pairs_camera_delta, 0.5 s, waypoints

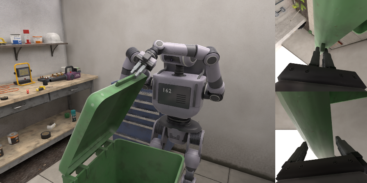R -79 62 1164, 21 34 -92, 91 29 31, 94. L -15 -85 896, -59 71 -39, 80 56 -20, 15. Camera 1522, 1 -95 -30

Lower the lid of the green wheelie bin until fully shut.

R: position x=-16 y=-3 z=+47 rotation rx=+0.0 ry=-0.1 rz=-0.2 | L: position x=+33 y=+27 z=-8 rotation rx=+3.4 ry=-0.3 rz=+3.9 grip=-1
